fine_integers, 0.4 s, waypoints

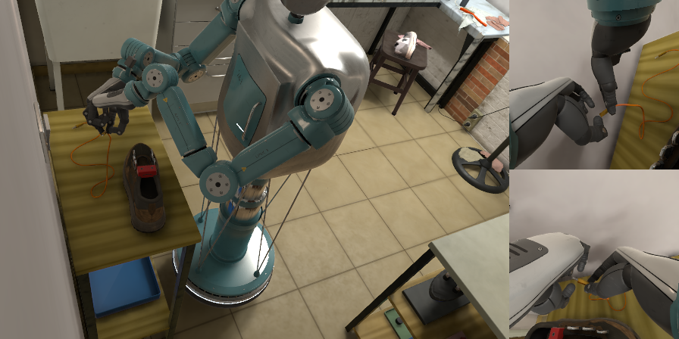R 490 -29 209, 6 83 -56, 91 -28 -32, 0, tips 15 39 125, 16 56 126, 7 45 63. L 499 -4 225, 24 20 -95, -87 49 -12, 11, tips 18 -28 107, 18 -66 108, 6 -43 74. Base. Camera 604 781 1010, -42 -54 -73, -89 38 23
49010,-2931,20863,-19199,-11844,-7009,0,1468,3939,12480,1596,5582,12576,652,4490,6317,49942,-431,22497,-14485,24211,734,1146,1804,-2797,10675,1765,-6577,10801,648,-4308,7402,0,0,0

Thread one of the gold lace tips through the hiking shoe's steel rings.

49007,-2933,20852,-19198,-11841,-7007,0,1590,5208,12064,1759,4295,12089,650,4493,6308,49980,104,24497,-14486,24206,740,1170,1794,-2776,10679,1792,-6552,10793,647,-4310,7420,-10,10,1
